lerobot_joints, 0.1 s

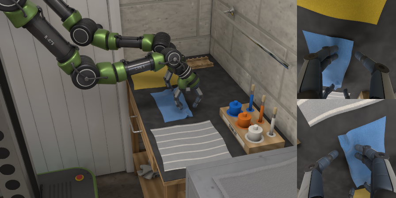R joints -7 24 70 -15 -58 -156, 681 -174 839, 0 0 -100, -97 23 1, 40, tips 0 -30 146, 12 28 147, -12 28 146. L joints -24 33 56 -22 -55 -145, 683 -4 840, 0 0 -100, 100 8 0, 40, tips 0 30 145, 12 -28 147, -12 -28 147. Torso joints 658. Base. Camera 279 -1359 1649, 16 83 -53, 97 -22 -5
{"right_j1.pos": -6.9, "right_j2.pos": 24.3, "right_j3.pos": 70.5, "right_j4.pos": -15.2, "right_j5.pos": -57.6, "right_j6.pos": -155.9, "right_grip.pos": 32, "right_thumb_x.pos": 0.0, "right_thumb_y.pos": -29.6, "right_thumb_z.pos": 145.5, "right_index_x.pos": 11.5, "right_index_y.pos": 27.9, "right_index_z.pos": 146.7, "right_middle_x.pos": -11.5, "right_middle_y.pos": 27.6, "right_middle_z.pos": 146.4, "left_j1.pos": -23.6, "left_j2.pos": 33.0, "left_j3.pos": 56.4, "left_j4.pos": -21.9, "left_j5.pos": -54.9, "left_j6.pos": -144.8, "left_grip.pos": 32, "left_thumb_x.pos": 0.0, "left_thumb_y.pos": 29.7, "left_thumb_z.pos": 145.3, "left_index_x.pos": 11.5, "left_index_y.pos": -27.9, "left_index_z.pos": 146.7, "left_middle_x.pos": -11.5, "left_middle_y.pos": -27.9, "left_middle_z.pos": 146.9, "t1.pos": 658.3, "forward.pos": 0.0, "left.pos": 0.0, "turn_left.pos": 0.0}

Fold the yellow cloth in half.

{"right_j1.pos": -10.2, "right_j2.pos": 23.9, "right_j3.pos": 73.9, "right_j4.pos": -15.7, "right_j5.pos": -61.0, "right_j6.pos": -155.2, "right_grip.pos": 35, "right_thumb_x.pos": 0.0, "right_thumb_y.pos": -31.4, "right_thumb_z.pos": 145.4, "right_index_x.pos": 11.5, "right_index_y.pos": 30.1, "right_index_z.pos": 146.6, "right_middle_x.pos": -11.5, "right_middle_y.pos": 29.8, "right_middle_z.pos": 146.3, "left_j1.pos": -21.2, "left_j2.pos": 29.5, "left_j3.pos": 65.2, "left_j4.pos": -20.4, "left_j5.pos": -59.8, "left_j6.pos": -147.5, "left_grip.pos": 35, "left_thumb_x.pos": 0.0, "left_thumb_y.pos": 31.5, "left_thumb_z.pos": 145.2, "left_index_x.pos": 11.5, "left_index_y.pos": -30.1, "left_index_z.pos": 146.6, "left_middle_x.pos": -11.5, "left_middle_y.pos": -30.1, "left_middle_z.pos": 146.8, "t1.pos": 658.2, "forward.pos": -0.1, "left.pos": 0.0, "turn_left.pos": 0.0}
